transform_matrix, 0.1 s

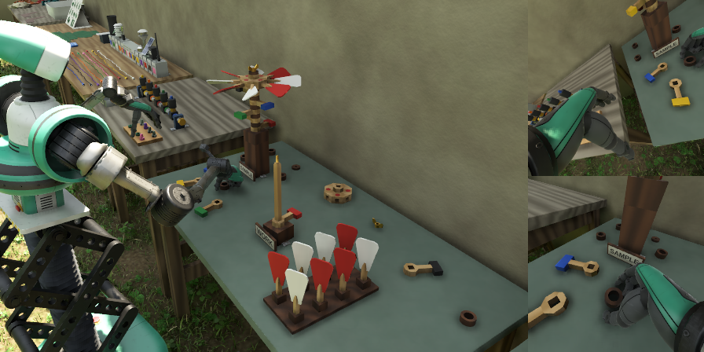R 612 -84 758, 0 49 -87, 100 0 0, 37, tips 15 11 124, 15 82 125, 6 44 75, -10 40 66, -22 39 60. L 469 203 948, 0 0 -100, -100 0 0, 96, tips 15 12 123, 21 -106 124, 4 -106 125, -12 -107 122, -28 -104 102. Base. Camera -321 -1306 1629, 60 64 -48, 72 -69 -3
right matrix: -0.001 1.000 -0.002 0.612 0.870 0.002 0.493 -0.084 0.493 -0.001 -0.870 0.758; gripper: 0.037; thumb: 0.015 0.011 0.124; index: 0.015 0.082 0.125; middle: 0.006 0.044 0.075; ring: -0.010 0.040 0.066; little: -0.022 0.039 0.060
left matrix: 0.000 -1.000 0.000 0.469 -1.000 0.000 -0.001 0.203 0.001 0.000 -1.000 0.948; gripper: 0.096; thumb: 0.015 0.012 0.123; index: 0.021 -0.106 0.124; middle: 0.004 -0.106 0.125; ring: -0.012 -0.107 0.122; little: -0.028 -0.104 0.102
base: 0.000 0.000 0.000

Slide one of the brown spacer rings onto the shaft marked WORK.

right matrix: -0.001 1.000 -0.001 0.612 0.870 0.002 0.493 -0.084 0.493 0.000 -0.870 0.758; gripper: 0.033; thumb: 0.015 0.016 0.124; index: 0.015 0.077 0.125; little: -0.021 0.039 0.060
left matrix: 0.000 -1.000 -0.001 0.469 -1.000 0.000 -0.001 0.203 0.001 0.001 -1.000 0.948
